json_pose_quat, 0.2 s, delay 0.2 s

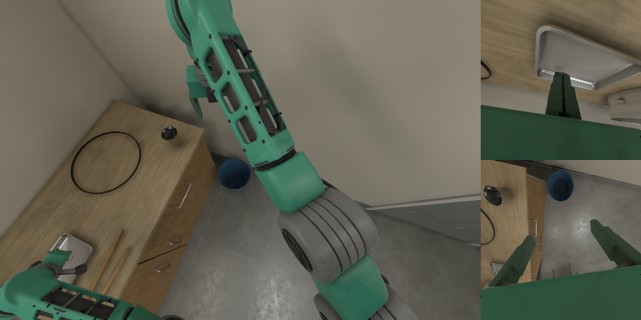R 560 32 1161, 0 0 -100, 0 -100 0, 104. L 184 654 862, 19 48 -86, -93 37 1, 1. Base. Camera 256 -5 1549, 36 -3 -93, -8 -100 0
{"right": {"position": [0.560, 0.032, 1.161], "rotation": [0.000, 1.000, 0.000, 0.000], "gripper": 0.104}, "left": {"position": [0.184, 0.654, 0.862], "rotation": [0.219, -0.539, 0.799, 0.151], "gripper": 0.001}, "base": [0.000, 0.000, 0.000]}

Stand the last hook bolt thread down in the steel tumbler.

{"left": {"position": [0.197, 0.645, 0.879], "rotation": [0.220, -0.538, 0.799, 0.152], "gripper": 0.000}}
